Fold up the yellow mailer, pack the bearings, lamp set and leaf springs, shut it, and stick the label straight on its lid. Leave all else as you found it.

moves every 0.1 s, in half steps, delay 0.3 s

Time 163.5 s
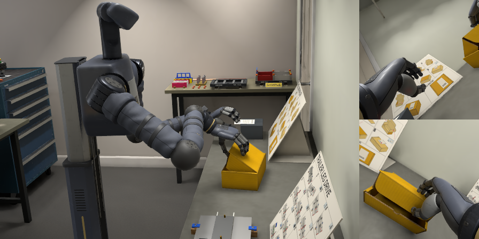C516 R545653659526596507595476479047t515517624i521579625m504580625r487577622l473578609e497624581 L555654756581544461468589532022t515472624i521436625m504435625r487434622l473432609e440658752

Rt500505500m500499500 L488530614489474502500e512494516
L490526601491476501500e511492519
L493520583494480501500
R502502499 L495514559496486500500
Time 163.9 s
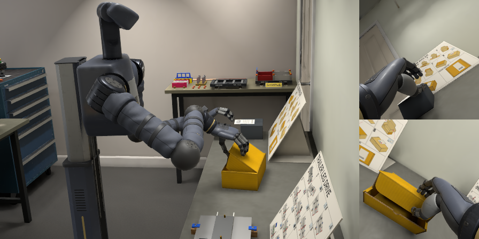C516 R545653659526596507595476479046t515517624i521577625m504578625r487575622l473577609e497624581 L552660782587541473462591517021t515471624i521435626m504435625r487434622l473432609e441658753

L497510539497490502500
Rr500499500 L499506519
L499502505500498500500
hold
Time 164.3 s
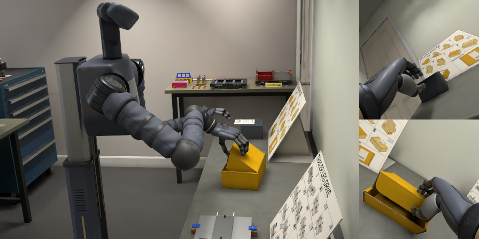C516 R545653659526596507595476479045t515518624i521577625m504578625r487575622l473577609e497624581 L550664798590540482461592508022t515471624i521435626m504435625r487434622l473432609e444656757

Rt501504499
L502498499
hold
Rt500507500i500496500m500497500l500497500
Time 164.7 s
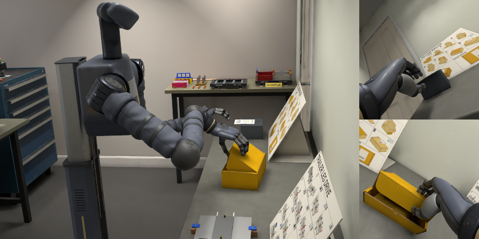C516 R545653659526596507595476479045t515518624i521577625m504578625r487575622l473577609e497624581 L550665800590540484460591507022t515471624i521435626m504435625r487434622l473432609e444656757

L502498499
hold
Rr500499500 L502500499
Rt501506499
hold
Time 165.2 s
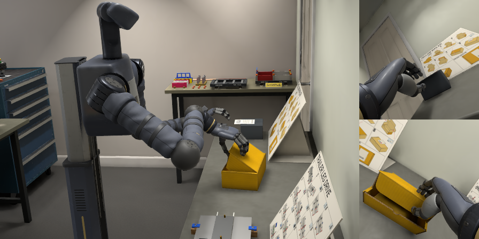C516 R545653659526596507595475479044t515518624i521577625m504578625r488575622l473574609e497624581 L550664800590541484460591507022t515471624i521435626m504435625r487434622l473432609e444656757

R500508500500500496500r500499500
R500516500500498488500
R498520501500496488500r500499500
R497522502499498491500m500499500r500499500
R495524503500500496500
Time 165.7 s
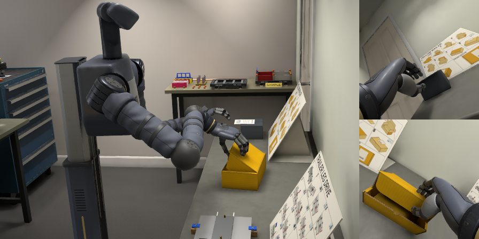C516 R545653659528596507594474479043t515519624i521576625m504577625r488575622l473574609e497624581 L550664800590541484460591507022t515471624i521435626m504435625r487434622l473432609e444656757

R495524503
R493522504496502505500t500503500i500499500m500499500
R492516507487506510500t500501500i500501500m500499500r500499500e514500529
R492510507490506522500t500499500i500502500m500501500r500501500l500502500e519494528
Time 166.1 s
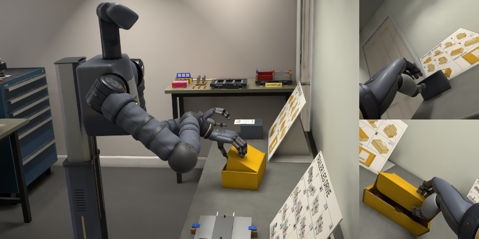C516 R544656659535593507592467481043t515518624i521575625m504577625r488574622l473574609e495627580 L550664800590540484460591507022t515471624i521435626m504435625r487434622l473432609e444656757

R495504503501504537500t500502500i500501500m500499500r500499500l500501500
R496504500507500544500t500502500i500501500m500499500r500501500l500503500
R494506501509500543500t500498500i500502500m500501500r500504500l500504500
R494510501509500534500t500495500i500504500m500502500r500508500l500509500
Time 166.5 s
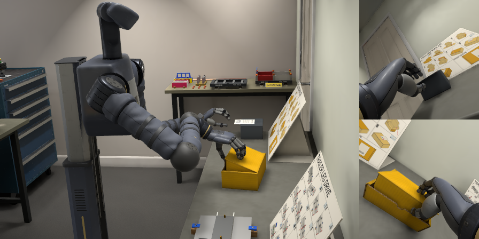C516 R543658660530596500594471480050t515514625i521578625m504580625r487576622l473574609e497627585 L550665800590541484460591507022t515471624i521435626m504435625r487434622l473432609e444656757

R494514501506500526500i500504500m500501500l500508500
R497518502506500518500i500502500
R497520502502500508500
R496520500
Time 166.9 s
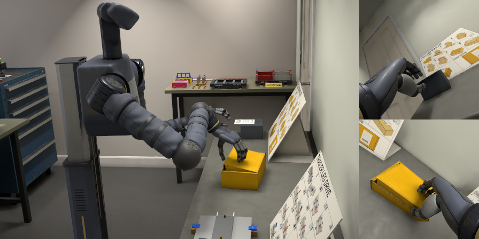C516 R541659660502600505598499479054t515514625i521580625m504585625r487579622l473579609e498626586 L550664800590541484460591507022t515471624i521435626m504435625r487434622l473432609e444656757

R498518501
R498502501m499497501
R496486500e506490499
R495468496e509482492
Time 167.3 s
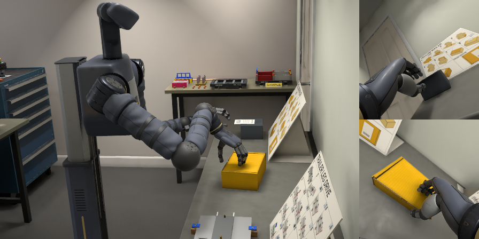C516 R540662661495600506598506479058t515511625i521583625m504586625r487583622l473584609e497627586 L550664800590541484460591507022t515471624i521435626m504435625r487434622l473432609e444656757

R496456486501498502500i500499500m500498500r500499500
R502460471502482496500t500509500i500491500m501491500r500491500l500491500
R513470455504460491500t500511500i500488500m501487500r500488500l500488500
R520480444504446491500t500511500i500489500m500488500r500489500l499489500
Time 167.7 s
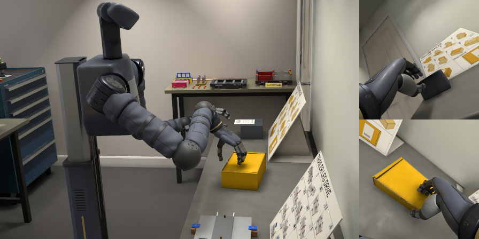C516 R540659660495600506598507479057t515511625i521582625m503583626r487583622l473585609e498626585 L550665800590541484460591507022t515471624i521435626m504435625r487434622l473432609e444656757

R522488443505442488500t500504499i500497499m500498499
R523492445506440487500t501517496i500491498m500495498l500498500
R522494447505440488500t500502499i500498499m500498499
R524492446505442488500t501512497i500493499m500494499
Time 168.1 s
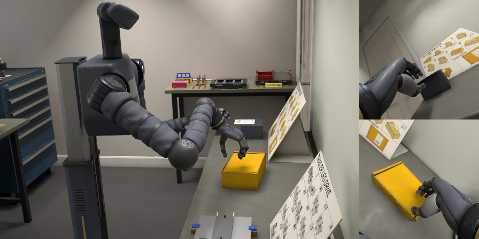C516 R542653652497600507600502504036t515521625i521572625m504572626r487572622l473574609e494620572 L550665800590541484460591507022t515471624i521435626m504435625r487434622l473432609e444656757

R523492445505442488500t499495501i500503501m500501501
R522494447506446490500t499495501
R520494456506452490500t499493502
R516496468504464491500
